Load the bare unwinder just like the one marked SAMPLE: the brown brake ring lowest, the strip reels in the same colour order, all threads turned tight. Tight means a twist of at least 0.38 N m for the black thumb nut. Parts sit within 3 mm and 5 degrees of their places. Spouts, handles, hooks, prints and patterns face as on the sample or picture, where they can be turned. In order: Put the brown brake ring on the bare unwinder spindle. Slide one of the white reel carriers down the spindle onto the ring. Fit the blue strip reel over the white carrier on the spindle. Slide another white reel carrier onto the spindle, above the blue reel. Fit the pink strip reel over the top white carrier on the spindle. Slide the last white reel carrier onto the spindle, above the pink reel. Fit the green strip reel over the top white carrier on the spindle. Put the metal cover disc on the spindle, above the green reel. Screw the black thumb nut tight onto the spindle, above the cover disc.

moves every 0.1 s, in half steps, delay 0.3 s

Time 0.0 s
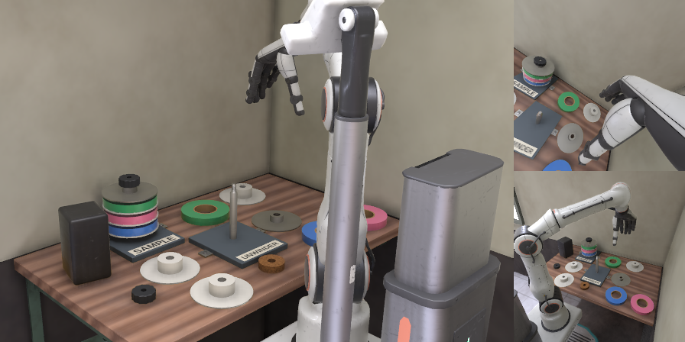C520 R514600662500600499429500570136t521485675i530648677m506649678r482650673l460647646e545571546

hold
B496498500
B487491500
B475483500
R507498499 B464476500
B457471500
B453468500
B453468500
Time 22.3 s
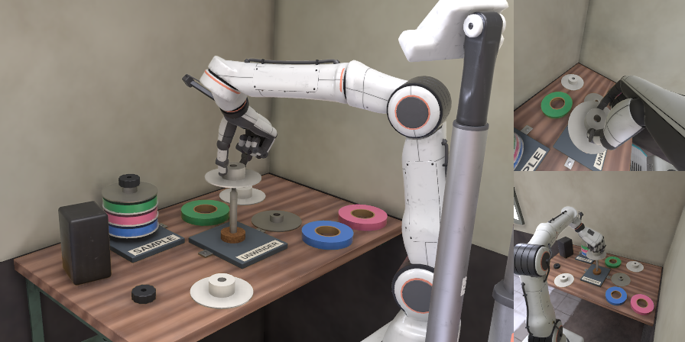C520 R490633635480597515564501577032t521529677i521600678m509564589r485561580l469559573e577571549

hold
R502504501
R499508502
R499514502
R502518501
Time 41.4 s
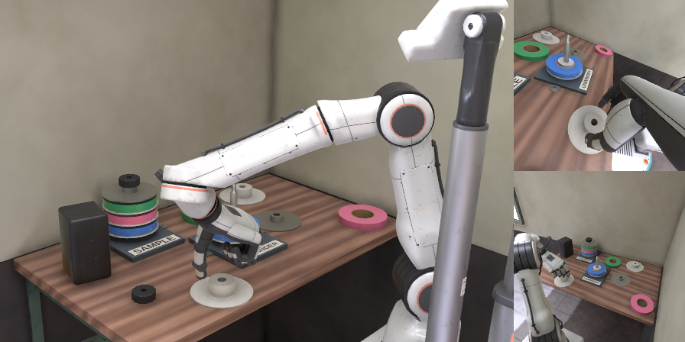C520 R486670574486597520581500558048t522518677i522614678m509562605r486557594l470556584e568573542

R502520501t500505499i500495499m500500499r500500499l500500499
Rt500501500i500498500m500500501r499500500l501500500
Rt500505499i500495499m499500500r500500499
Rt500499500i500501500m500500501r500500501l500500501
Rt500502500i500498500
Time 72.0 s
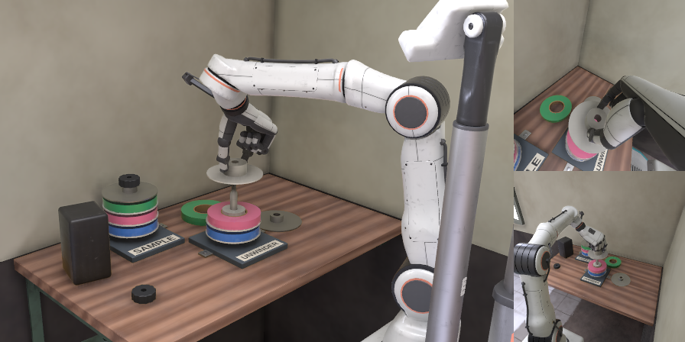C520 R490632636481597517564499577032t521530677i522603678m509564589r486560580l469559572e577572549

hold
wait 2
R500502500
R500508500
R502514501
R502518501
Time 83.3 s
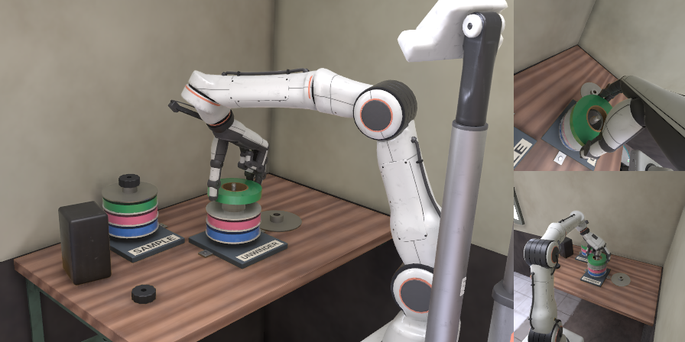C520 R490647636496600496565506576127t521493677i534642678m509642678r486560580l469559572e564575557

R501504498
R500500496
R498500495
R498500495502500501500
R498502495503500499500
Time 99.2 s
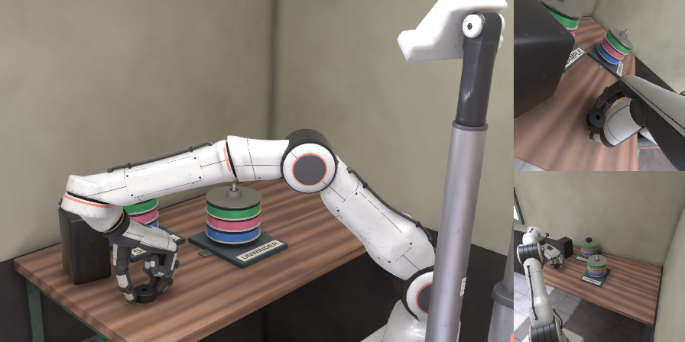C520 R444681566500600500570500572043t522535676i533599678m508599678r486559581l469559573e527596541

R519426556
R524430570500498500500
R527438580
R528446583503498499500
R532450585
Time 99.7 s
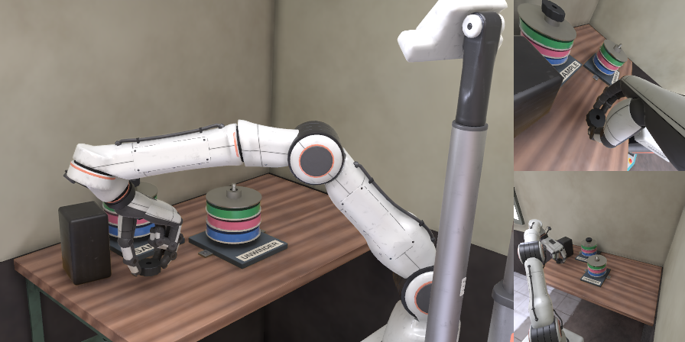C520 R446668572500600500569500572043t522535676i533599678m509599678r485560580l469559573e531592544

R536452580
R542452578500498500500
R547450577
R552448575503498499500
R557450570
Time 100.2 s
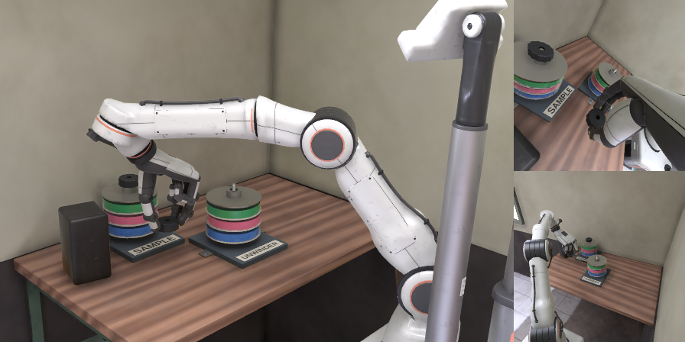C520 R454651597500600500568500573043t522535676i533599678m509599678r485560580l469559573e538587552

R561450566502498501500
R567450562
R573454560
R575462560503498499500
R570478557
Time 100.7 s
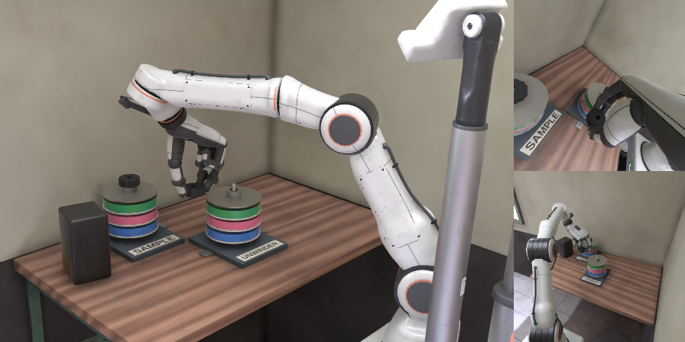C520 R468638617500600499566501575043t522535676i533599678m509599678r485560580l469559573e549581556

R558502546
R540524531501500498500
R523536516
R511530505
R502516501
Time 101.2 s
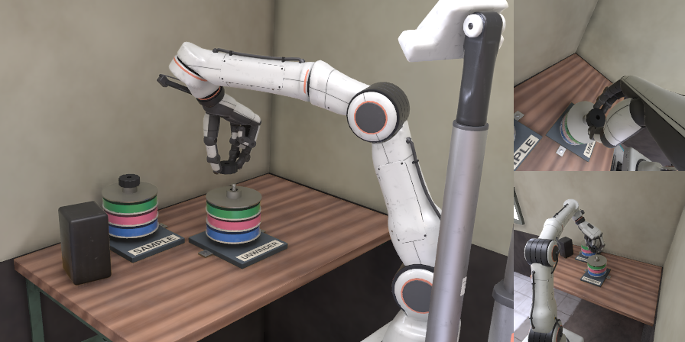C520 R486631633499600500565501576043t522535676i533599678m509599678r485560580l469559573e561576557

hold
R503498499
hold
hold
hold
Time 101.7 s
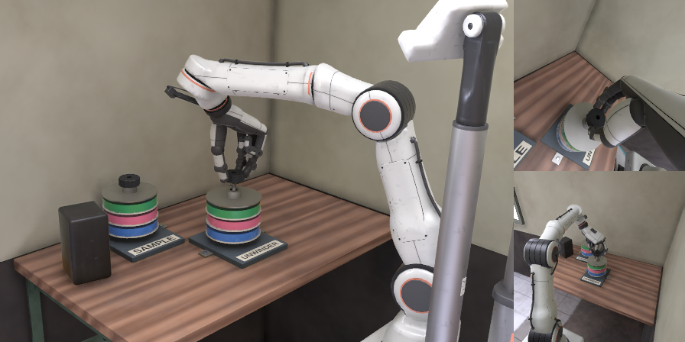C520 R489637635500600500565500576043t522535676i533599678m509599678r485560580l469559573e563576557

R506504505489498508500
R511510510480498517500
R511510510484500514500
R507506504494502508500t500516497i499492498
R503504499498500504500
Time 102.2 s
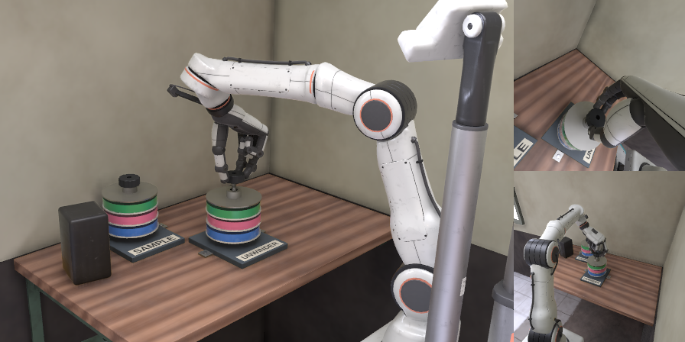C520 R490638635496600495564507576043t522535676i533599678m509599678r485560580l469559573e564575557

R502500496
R502500496
R500500496
R498500495
R498500495501500498500
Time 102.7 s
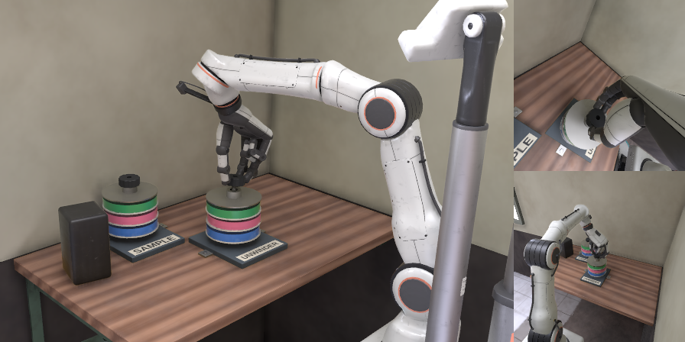C520 R490640636490599489564515576043t521535676i533598678m509599678r485560580l469559573e566575558

R498502495508500493500
R496504494515500487500
R498506495515500487500
R500508496511500492500
R501504498504500496500
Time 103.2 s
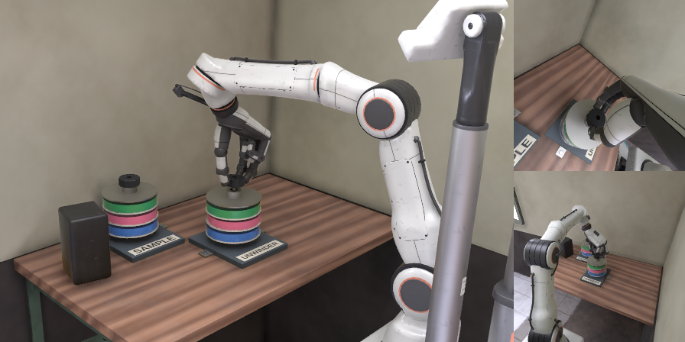C520 R489641635494600494564509576043t521535676i533599678m509599678r485560580l469559573e565575558

hold
R503500499
hold
R503500499500504500500
R503500499500530500500
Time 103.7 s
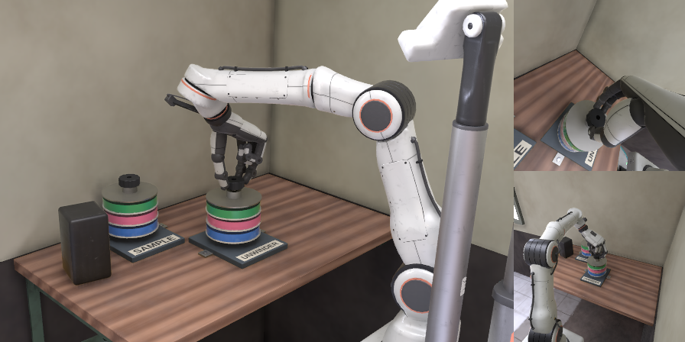C520 R489642635500600500564500577043t521535676i533599678m509599678r485560580l469559573e563575557

R503502499500556500500
R503502499500568500500
R503502499498564499500
R503502499498540499500
hold
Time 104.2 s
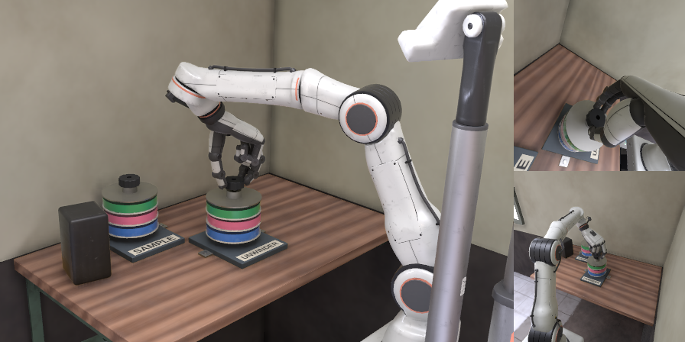C520 R489642635499600501583500556043t521535677i533599678m509599678r485560580l469559573e557578560

hold
hold
R505502498t501508498i500496499m500495499
R507502499t499500500i500499500m500499500
R509502500t500499500i500501500m500501500
R511500501t500499500i500503500m500503500
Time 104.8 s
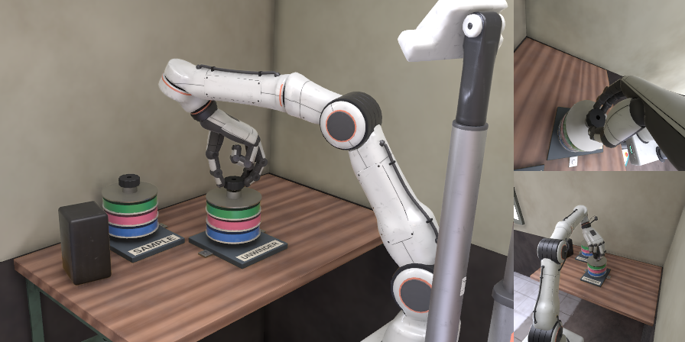C520 R489642635500600501594500534043t521535676i533598678m509599678r485560580l469559573e549583566

R514500503i500503500
R515498505t499500500i500504500m500504500
R515498505t499496499i500506500m500506500r500500504l501498503
R513498504t499498499r500498505l500498504
R512498504i500504500r500497510l501497508
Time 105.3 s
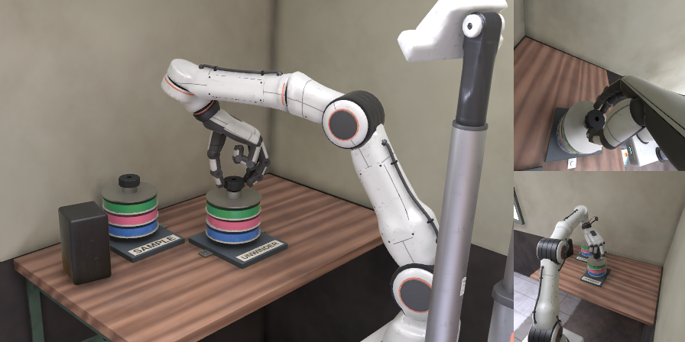C520 R491642635500600500594500534052t522528677i534601678m509602678r485560580l469559573e550583566

Rt499503500l500499505
Rt499505500r500500505l501500503
Rt499507500r500500503l501500502
Rt499508499r500500503l501500502
Rt499509499l501500502
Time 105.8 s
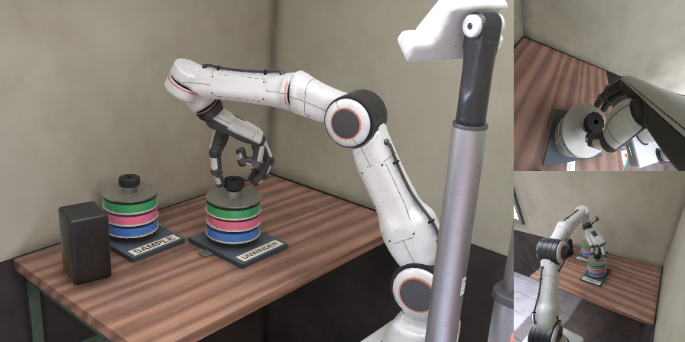C520 R493642636500600500594500534066t521520677i534607678m509607678r485557590l469556580e552582566

R504498504t499510499r500500502l501500502
R507498521t499510499
R513498537t500511499l500499502
R525498544t503513499l500499501
R538498536t503517499
R548498519t499519499
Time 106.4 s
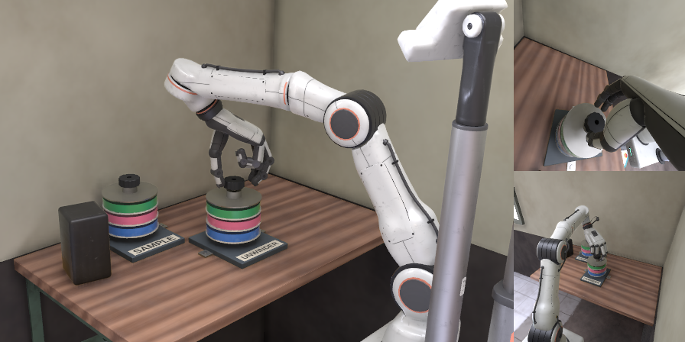C520 R492642637500600500594500534065t518520676i534607678m509607678r486558593l470556583e551583567

R550500502t494519498
R543500481t489513498
R532500467t487505499
R518498460t489498500
R503500457t492492501
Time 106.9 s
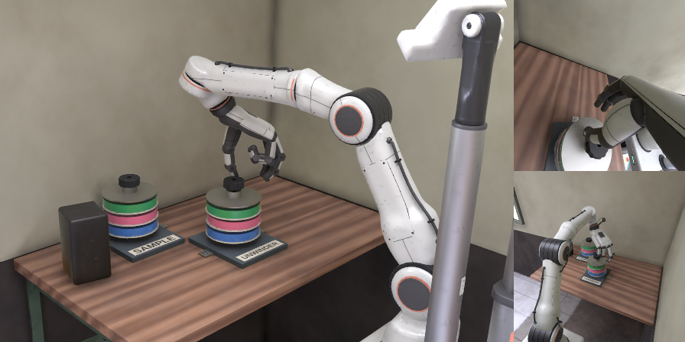C520 R501642645500600500594500533053t530532676i534607678m509607678r486557594l469555584e555581568

R486500460t495489501
R472500466t498486502
R462500481t502484502
R459500498t505484502
R461502516t508487502
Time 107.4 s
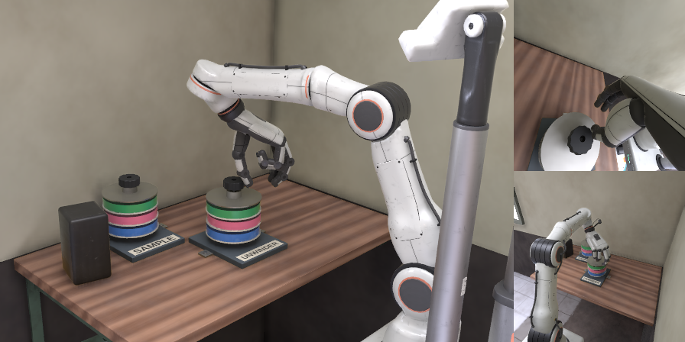C520 R504642635500600501594500534046t515540674i534607678m509607678r486557594l469555584e561577562

R469500531t510492501
R487500540t510497501
R503498544t509501500
R519496543t507505500
R532498534t505509500
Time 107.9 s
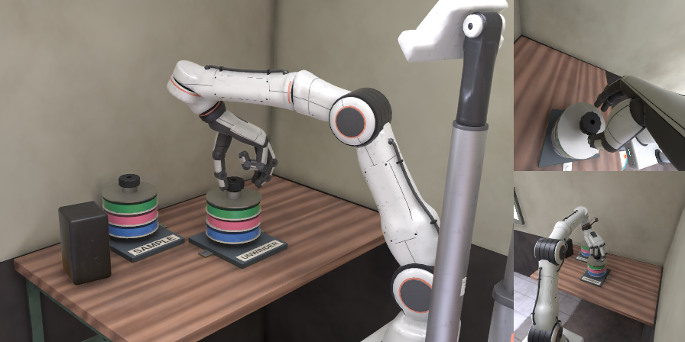C520 R494643635501600500594499534067t516519677i534607678m509607678r486557594l469555584e552582565

R542498519t501512500
R547498503t497515499
R546498485t493516499
R536498468t491511499
R518498455t488503500
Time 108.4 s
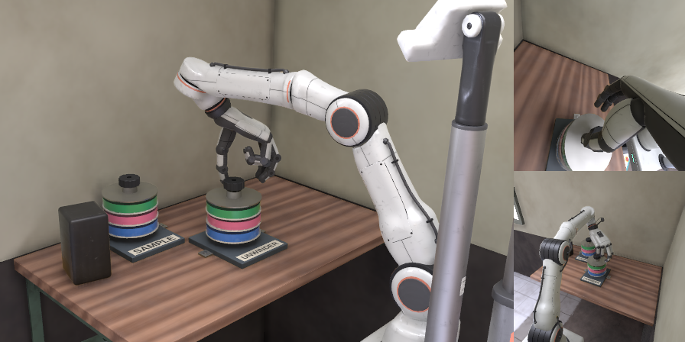C520 R498643644500600500594500534071t532515677i534607678m509607678r486557594l469555584e553582568

R501500452t486496500
R484502456t485490501
R470504465t489485502
R461504481t495481502
R457502497t501482502
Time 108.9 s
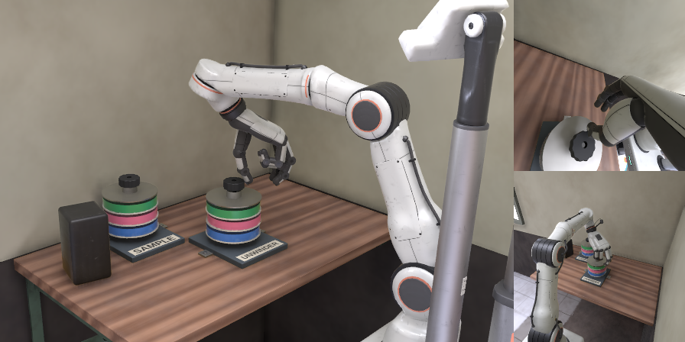C520 R505642638499600501594500533045t525541674i534607678m509607678r486557594l469555584e561577562

R461502516t505486501
R470500530t507492501
R486498538t508498501
R502496541t508502501
R518496540t507505500
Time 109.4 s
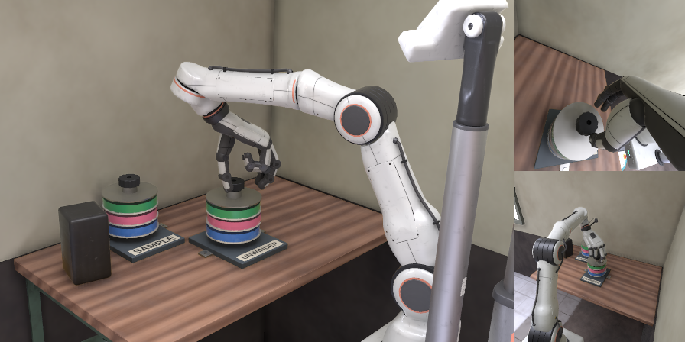C520 R495643634500600500594499534065t513521676i534607678m509607678r486557594l469555584e554580564

R532498534t506509500
R542498519t503513499
R547498503t498517499
R544498484t493519499
R536498467t490514499
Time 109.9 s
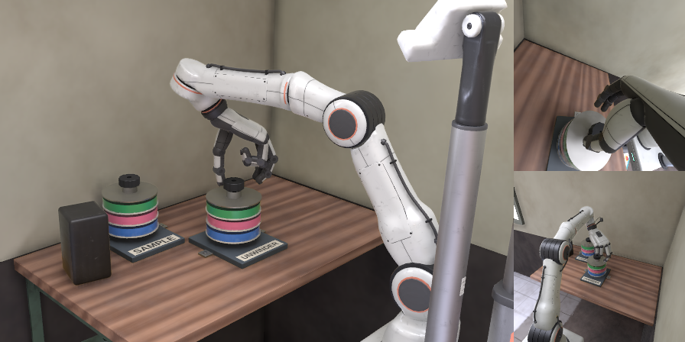C520 R496643644500600500594500534074t525512677i534607678m509607678r486557594l469555584e552583569

R520500454t488505500
R501502452t485497500
R484502456t487491501
R471502464t490485502
R461502479t496482502
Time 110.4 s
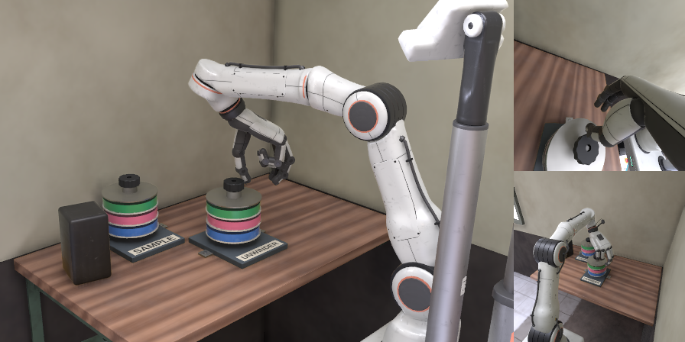C520 R505643641499600501594500533048t530537675i534607678m509607678r486557594l469555584e561578564

R457502497t501483502
R463502513t505486501
R471500522t508491501
R482500518t510496501
R492498512t509500501
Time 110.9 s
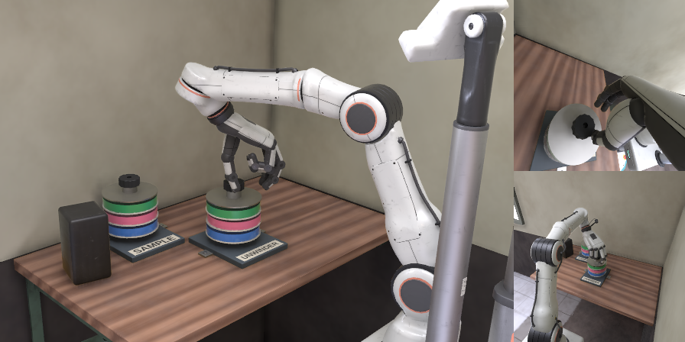C520 R498643633500600500594500534059t511527676i534607678m509607678r486557594l469555584e557579563

Rt505504500
Rt502506500
Rt501508500
Rt501509500
R503498504t501509499
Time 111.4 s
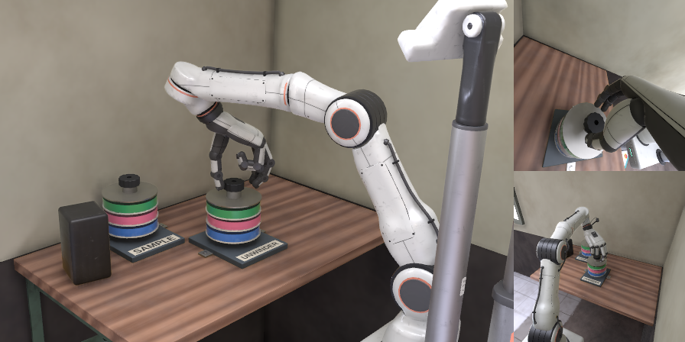C520 R493644636500600500594500534068t521518677i534607678m509607678r486557594l469555584e552582566

R505498521t501510499
R513496537t501510499
R524496541t502512499
R536496536t500515499
R545498518t497517498
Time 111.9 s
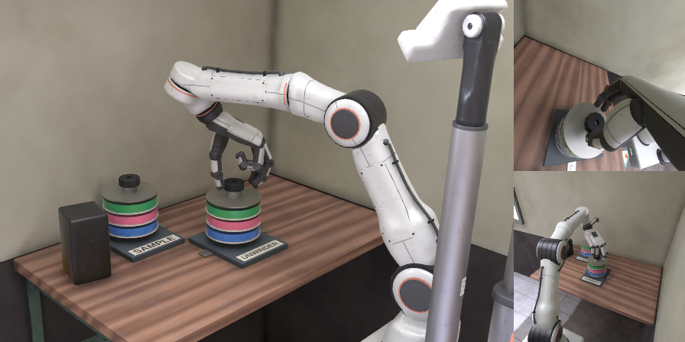C520 R492644637500600500594500534066t521520677i534607678m509607678r486557594l469555584e551583567

R549498500t493518498
R543498481t489513498
R532498467t488504499
R519500458t490497500
R502502456t492492501
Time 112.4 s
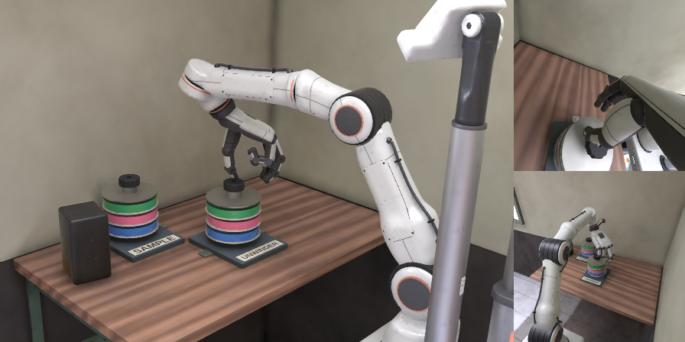C520 R501644645500600500594500533053t530533676i534607678m509607678r486557594l469555584e555581568

R485502459t495489501
R472502466t498486502
R461502481t501484502
R457502497t504484502
R463502513t508487502
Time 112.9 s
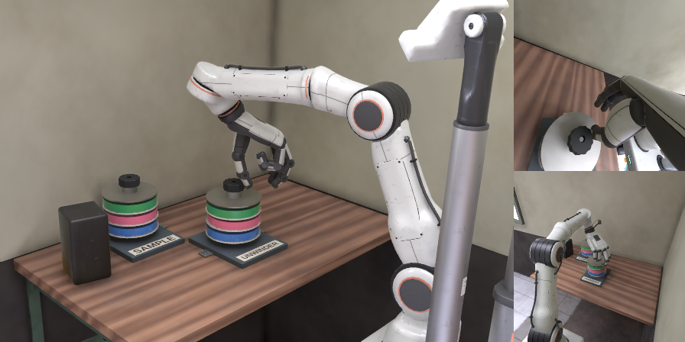C520 R504643635500600501594500534046t516539674i534607678m509607678r486557594l469555584e561577562

R471500522t510493501
R484500519t510497501
R493500510t509502500
R498498504t505504500
Rt503505500
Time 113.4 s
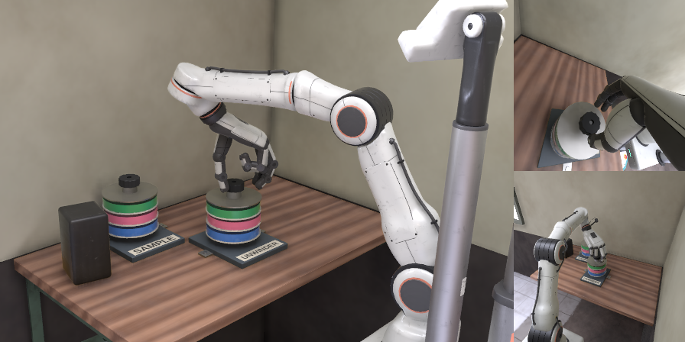C520 R494644635501600500594499535067t516519677i534607678m509607678r486557594l469555584e553581565

Rt501506500
Rt500506500
R504498506500498500500t499507500
R503498521500484500500t499508500
R503498539500470500500
R510498547500464500500t501511499
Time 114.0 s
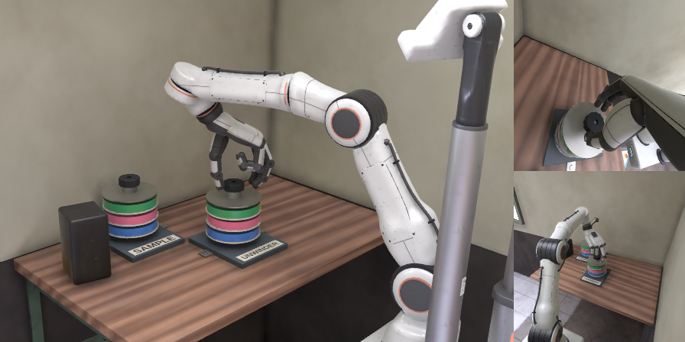C520 R493644636500600500594500535065t524521677i534607678m509607678r486557594l469555584e552582566

R518498545502464501500t500513499
R525498535502464501500t497515498
R531498522502462501500t493516498
R531498509502460501500t490511498
R530498502502462501500t487505499
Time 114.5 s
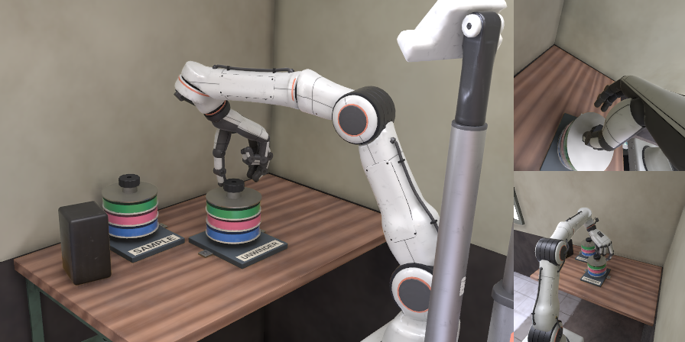C520 R494644646500600499580500559065t529521677i534607678m509607678r486557594l469555584e555580565

R525500508502462501500t488497500
R521500517502460501500t492493501
R512498512500462500500t499492501
R502498501500462500500t504492501
R497498496502462501500
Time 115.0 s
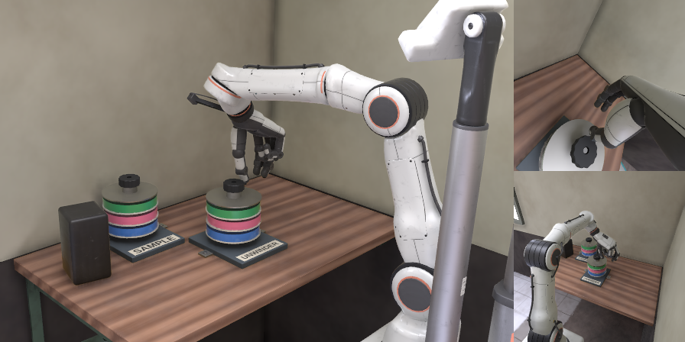C520 R501644650500600500555500584051t518535675i534607678m509607678r486557594l469555584e568574558

R496498494502462501500
R497498492502464501500t501499500
R495498491502464501500
R494498490501464503500
R494498490501464503500
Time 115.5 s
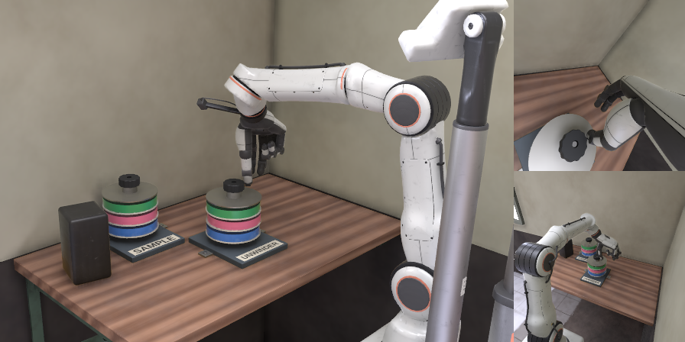C520 R500644651501600499521500598060t521526676i534607678m509607678r486557594l469555584e577572553

R495498488500464500500
R491498487500464500500
R491498487501464503500
R492498485501464503500
R491498482499464502500
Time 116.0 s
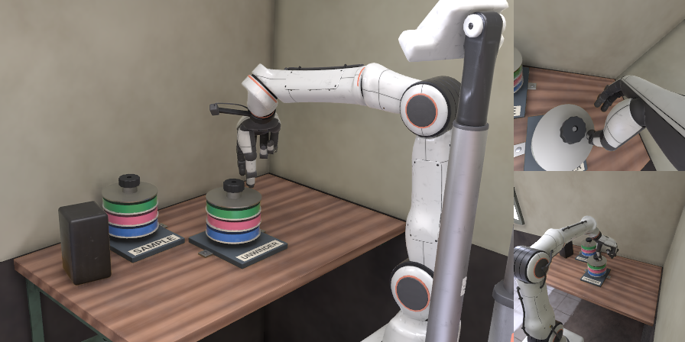C520 R498644648501600500486500599060t521526676i534607678m509607678r486557594l469555584e584571548

R491498482499462502500
R491498482499464502500
R489500481499464502500
R489498481499464502500
R489498481499464502500
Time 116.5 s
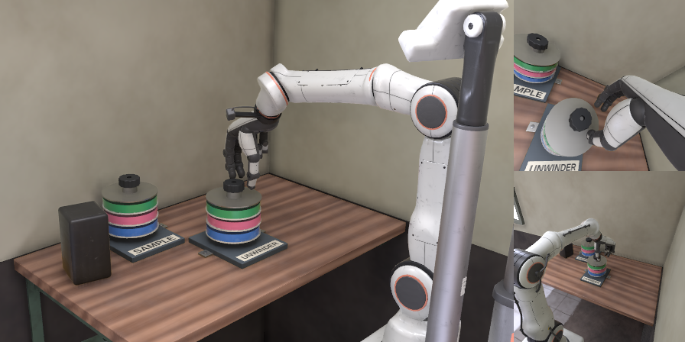C520 R495644644501600500456500590060t521526676i534607678m509607678r486557594l469555584e588570544

R490498479499464502500
R490500479499464502500
R488500479500464500500
R490500479498466499500
R493498488497478501500
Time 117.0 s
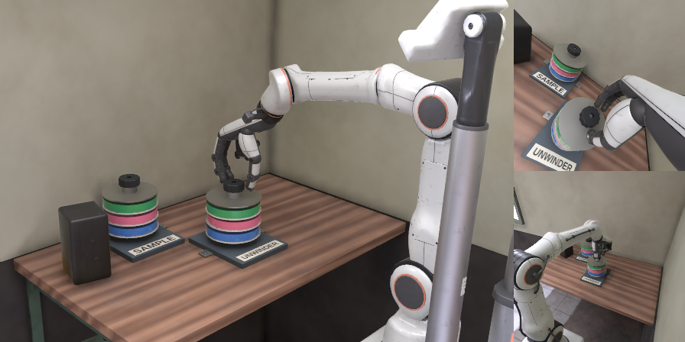C520 R492644639500600501428500569060t521526676i534607678m509607678r486557594l469555584e589570543

R499498497
hold
hold
hold
hold
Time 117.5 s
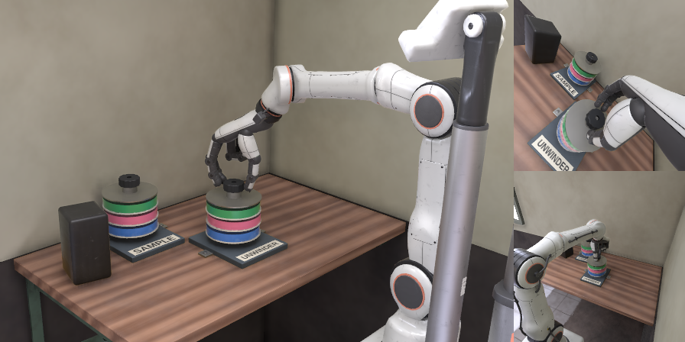C520 R490644635500600501413500550060t521526676i534607678m509607678r486557594l469555584e588570544

Rt500505500i500495500m500495500
R501498498
Rm500495500
Rt500503500i500496500m500495500
Rt500503500i500496500m500495500
Rt500503500i500496500m500495500
Rt500499500i500496500m501500500
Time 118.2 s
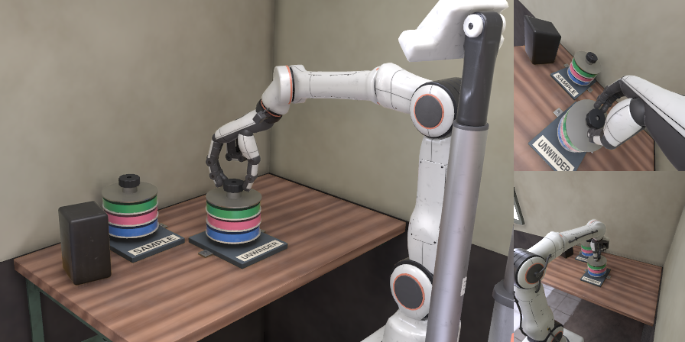C520 R490644635500600500414500550051t521530676i534603678m509603678r486557594l469555584e588570544

Rt501506499i500498500m500497499
Rt502521496i499491498m499490497r500500497l501501497
Rt503535490i498484496m499483494r500500496l501501496
Rt504538488i498482495m499482493r500500496
Rt504539488i497480495m499480493r500500496l501501496
Rr500500496
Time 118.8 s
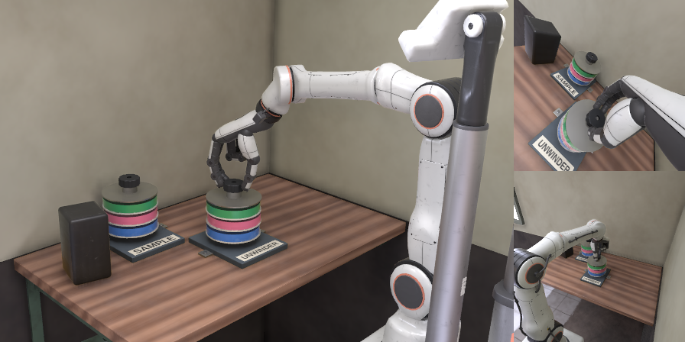C520 R490644635500600500414500550044t521533676i534598678m509598678r486557593l469555584e588570544

Rr500501496l501501497
Rm500481493r500501496l500501497
hold
R503500499500512500500t504539487r500501496l500501497
R503500499500532500500
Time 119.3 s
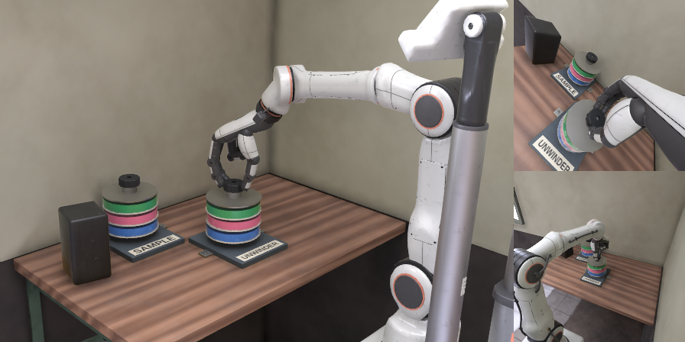C520 R490644635500600500413500550041t521535676i533597678m508597678r486558586l470557577e588570544

R503500499500548500500r500501497l500501497
R503500499500552500500
R503500499500552500500r499502498
R501500498501556498500
R501500498501556498500
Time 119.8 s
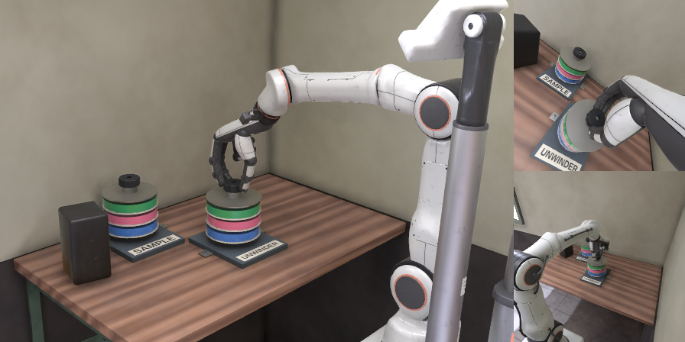C520 R490644635500600499429500571041t521535676i533598678m509597678r486559581l469559573e589570543

R502500501501556498500
R502500501501564498500
R502500501501578498500
R502500501499588497500
R502500501499590497500
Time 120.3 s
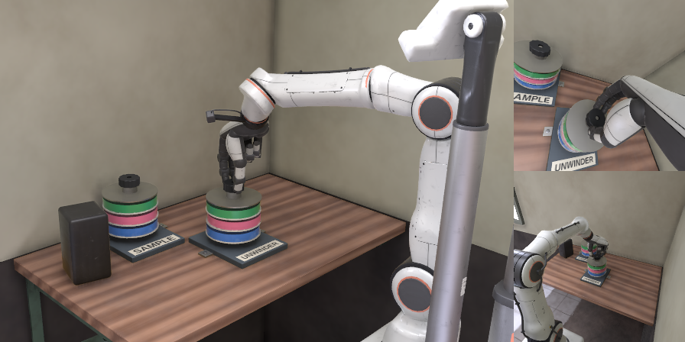C520 R490644635499600500476500597041t521535676i533598678m509597678r485560580l469559572e588570544

R502500501499592497500
R501500498498564499500
hold
hold
hold
